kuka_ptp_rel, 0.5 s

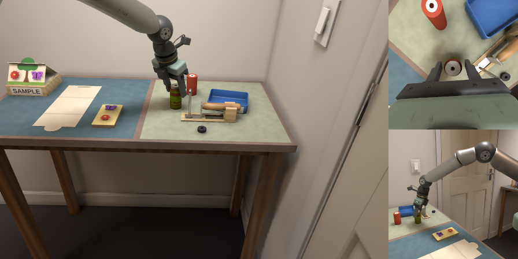R joints 26 55 -23 71 28 41 -17, 596 -451 64, 24 -20 -95, -63 -78 0, 56. Torso joints 517. Base. Camera -255 -507 466, 84 -1 -55, 1 -100 4

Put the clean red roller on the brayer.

PTP_REL {A1 0.06, A2 -1.16, A3 -1.02, A4 -8.11, A5 -1.21, A6 4.51, A7 2.59}
